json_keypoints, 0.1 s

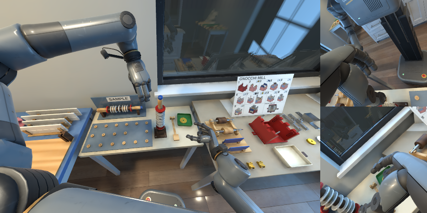R 433 -115 228, 43 84 -33, 86 -49 -13, 50, tips 16 1 123, 28 91 125, 6 44 74, -13 40 66. L 463 149 410, 1 -1 -100, 77 64 0, 50, tips 17 -14 123, 27 -80 125, 6 -80 125, -13 -40 67. Head 8 47. Camera 129 12 715, 67 10 -73, 15 -99 0
{"right": {"points": [380.9, -215.5, 268.3, 402.5, -97.6, 232.6, 462.7, -132.1, 223.7], "thumb": [16.3, 1.0, 123.4], "index": [27.6, 91.2, 125.4], "middle": [5.6, 43.5, 74.5], "ring": [-13.1, 39.8, 66.2]}, "left": {"points": [462.0, 149.3, 530.3, 489.7, 170.8, 410.3, 435.7, 126.4, 410.2], "thumb": [16.7, -13.7, 123.4], "index": [26.6, -80.2, 124.5], "middle": [5.6, -80.1, 124.5], "ring": [-13.1, -40.1, 66.7]}, "head": [0.148, 0.822]}

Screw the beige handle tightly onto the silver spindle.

{"done": true}
